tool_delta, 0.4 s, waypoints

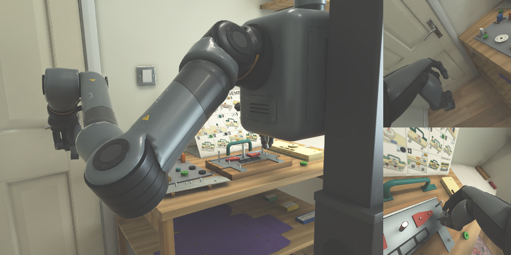R 277 279 1115, 1 100 1, 53 -1 85, 13, tips 16 30 124, 25 61 124, 6 57 125, -14 43 57. L -321 205 756, 1 100 1, 48 1 -88, 19, tips 17 -22 107, 26 -71 109, 6 -44 75, -13 -41 67. Base. Camera 356, -1 18 98, 100 4 0

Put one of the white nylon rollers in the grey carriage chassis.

R499498512501500500488t501510498i500495499m500495498r500500500 L501500499500500499501t500500500i500500500m500500501r500500499 B500500500
